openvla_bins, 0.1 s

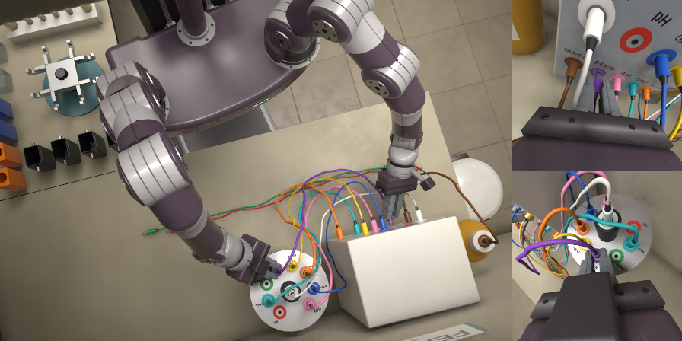R 40 229 1068, 58 38 72, -43 90 -13, 14. L 359 112 1232, -4 88 48, -92 16 -36, 14. Base. Camera 1343, 0 -15 -99

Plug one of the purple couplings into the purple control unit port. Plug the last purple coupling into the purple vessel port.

128 128 130 128 128 128 0 128 131 128 128 128 128 0 128 128 128
